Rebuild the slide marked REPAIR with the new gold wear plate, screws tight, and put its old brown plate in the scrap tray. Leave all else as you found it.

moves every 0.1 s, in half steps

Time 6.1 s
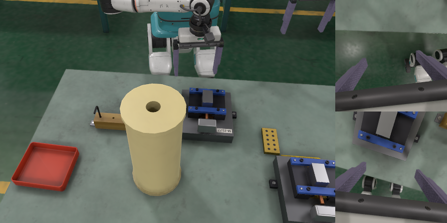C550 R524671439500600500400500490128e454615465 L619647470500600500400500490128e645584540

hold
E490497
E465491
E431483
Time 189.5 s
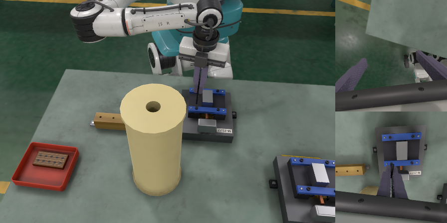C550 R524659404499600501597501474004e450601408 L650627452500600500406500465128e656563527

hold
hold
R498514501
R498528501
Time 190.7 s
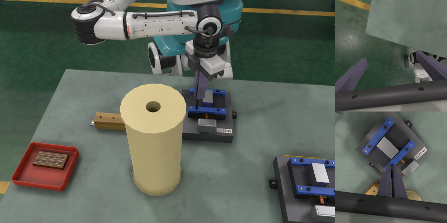C550 R525664404500600500542500409004e450602408 L650627452500600500406500465128e656563527

R501504497500560500500
R500504500500524500500
R500504500
hold
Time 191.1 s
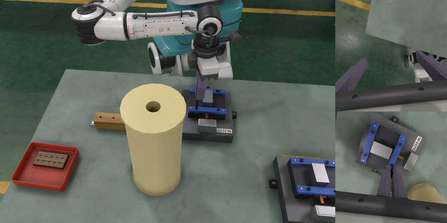C550 R525664403500600500518500402004e450603408 L650627452500600500406500465128e656563527

R500504500500510500500
R499504498500538500500
R500504496503564501500e500492500
R501504497503548501500
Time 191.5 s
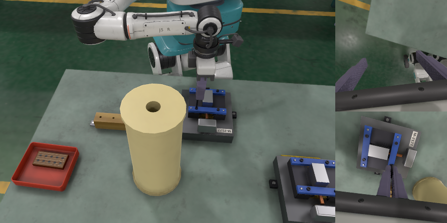C550 R525664403500600500494500400004e450602408 L650627452500600500407500465128e656563527

R500504500500520500500
R500504500
hold
R500504500503502501500
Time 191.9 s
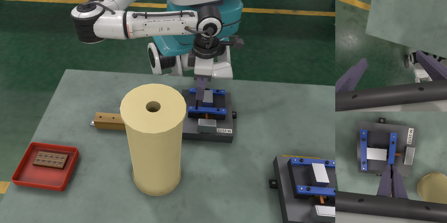C550 R525664403500600500487500401004e450601408 L650627452500600500406500465128e656563527

R500502500503490501500
R501500502500478500500
R501494502500482500500
R500486500
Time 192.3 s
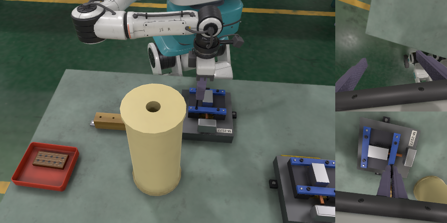C550 R525664403500600500498500400004e450602408 L650627452500600500406500465128e656563527

R500478500
R502474499500494500500
R513480499500466500500
R528486499500436500500
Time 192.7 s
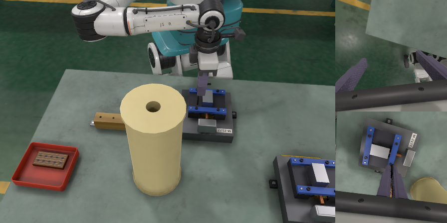C550 R526659403500600500510500400004e451600408 L650627452500600500406500465128e656563527

R539494501500416500500
R546500501500404500500
R548504500499398498500e543500489
R546504501499400498500e544500491
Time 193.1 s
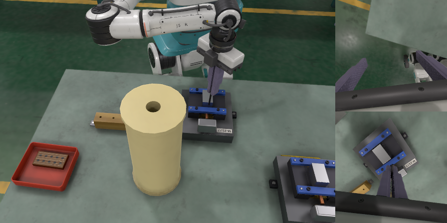C550 R535659403500600501572501431004e461600405 L650627452500600500406500465128e656563527

R537508500499414498500e538504493
R526512500500434500500e522506495
R513516499499464498500
R504520500499488498500
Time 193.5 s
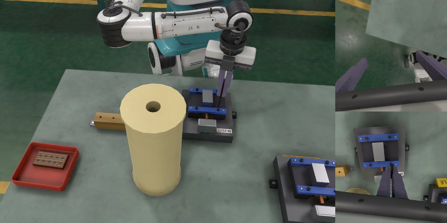C550 R542661403500600500597500474004e467601404 L650627452500600500406500465128e656563527

R500520500
R500516500500508500500
R502510499500544500500
R504504498500580500500
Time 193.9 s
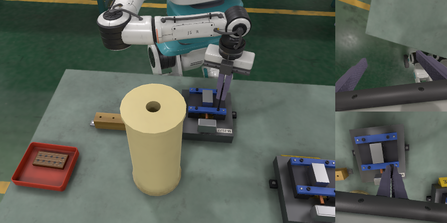C550 R542664403500600500592500462004e467603404 L650627452500600500406500465128e656563527

R503504497500598500500e506498500
R503504497500602500500
R502504495500602500500
R502504495500598500500e504496500
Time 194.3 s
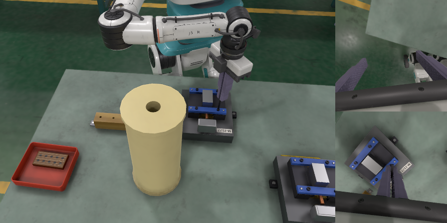C550 R542664402500600500543500410004e467603403 L650627452500600500406500465128e656563527

R501504497501564502500
hold
R500504500500510500500
hold
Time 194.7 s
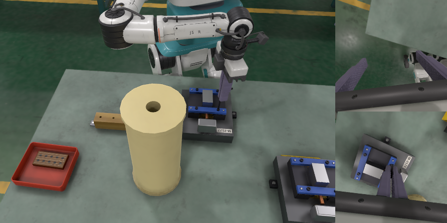C550 R543664402500600499519499402004e468602403 L650627452500600500406500465128e656564527

hold
R500502500503490501500
R500500500503476501500
R500494500500482500500
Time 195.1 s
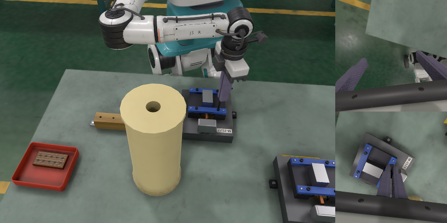C550 R543664402500600501528501404004e468603403 L650627452500600500406500465128e656564527

R500486500
R500478500500498500500
R500474504500494500500
R501478519500476500500
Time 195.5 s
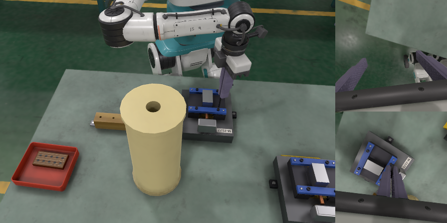C550 R543661402500600500531500405004e468601404 L650627452500600500406500465128e656564527

R501484534500454500500
R502490551500436500500
R502496564500424500500e508496499
R502504568500420500500e510500498
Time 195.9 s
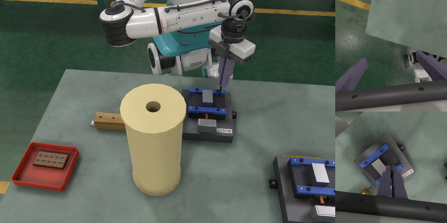C550 R543657413500600500571500430004e469600403 L650627452500600500406500465128e656564527

R503508566503422501500e516506498
R502512551503436501500e514508498
R500514532502454499500e506506500
R501518517500476500500e504512498
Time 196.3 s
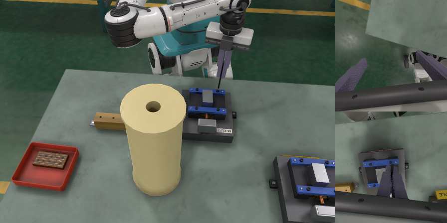C550 R543660424500600500596500472004e472601403 L650627452500600500407500465128e656563527

R500520506500494500500e502512499
R500520500
R499516498500508500500
R502510499500542500500
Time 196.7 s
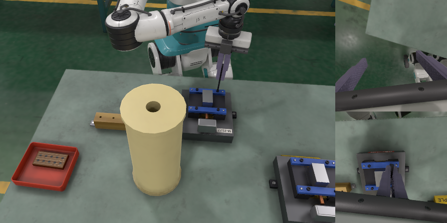C550 R543663425500600500596500473004e472603403 L650627452500600500406500465128e656563527

R504508498500580500500
R505508496500598500500
R505508496502602499500
R502508495502602499500e498498501
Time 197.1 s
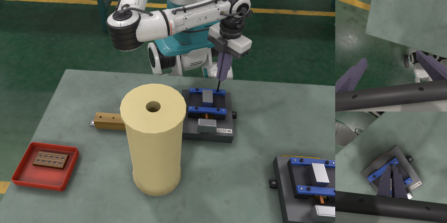C550 R544664424500600500558500418004e473603403 L650627452500600500406500465128e656563527

R502506495500594500500e496492500
R501504497500558500500
R501504497500522500500
hold
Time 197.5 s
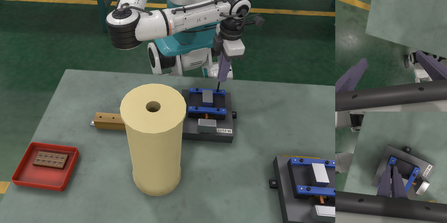C550 R544664424500600500518500402004e472602403 L650627452500600500406500465128e656563527

R500504500
R500504500500506500500
R501504497500528500500
R501504497500550500500
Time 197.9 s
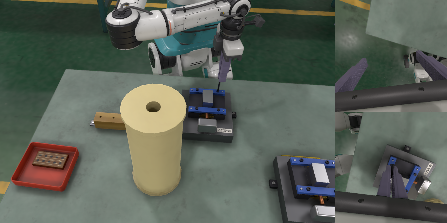C550 R544664424500600500509500400004e472602403 L650627452500600500406500465128e656563527

R500504496500560500500
R500504496500558500500
R501504497500538500500
hold
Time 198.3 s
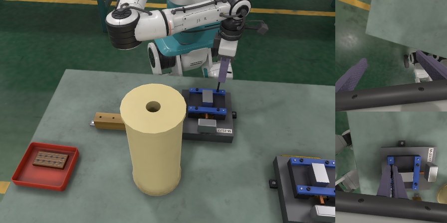C550 R544664423500600500476500403004e472602403 L650627452500600500406500465128e656563527

hold
R500502500502490499500
R500500500502476499500
R500494500500480500500
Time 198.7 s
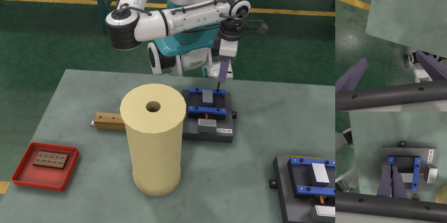C550 R544664423500600501482501402004e472603403 L650627452500600500406500465128e656563527

R500486500
R500478500
R498474501500496500500
R490478502501472502500
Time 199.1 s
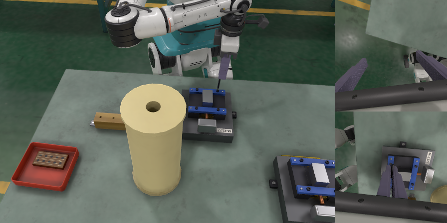C550 R544660423500600500487500401004e472601403 L650627452500600500406500465128e656563527

R480486504501446502500e481490501
R467494505500428500500
R459498506500418500500
R457500507500412500500
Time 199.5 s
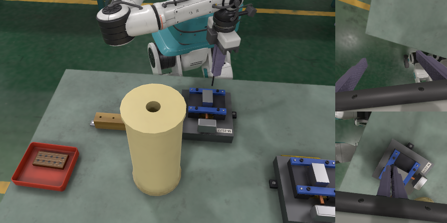C550 R539658424500600500530500405004e466600404 L650627452500600500406500465128e656563527

R457502507500412500500
R458504509500412500500
R460506508501414502500
R467508505501428502500
